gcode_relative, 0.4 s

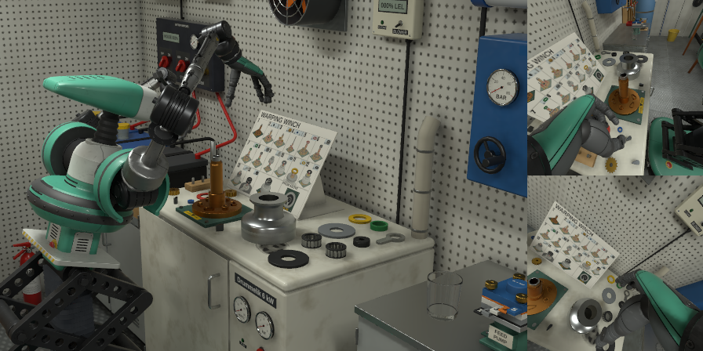R 454 -201 1210, 0 0 -100, 100 0 0, 96, tips 15 -12 123, 21 106 124, 4 106 125, -13 107 122, -28 104 102. L 438 189 1031, -45 -19 -87, -57 81 12, 11, tips 15 -27 124, 16 -62 124, 6 -44 74, -10 -40 66, -21 -39 59. Base. Camera -666 -1873 1595, 55 78 -29, 82 -58 0

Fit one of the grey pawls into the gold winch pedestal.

T2 G91 G1 X-33.0 Y9.5 Z-83.1 A-4.6 B10.0 C-17.1 S12.4
T2 M100 (thumb) 0.0 -1.7 0.6
T2 M100 (index) -0.4 -3.6 1.5
M100 (base) -0.3 0.0 0.0
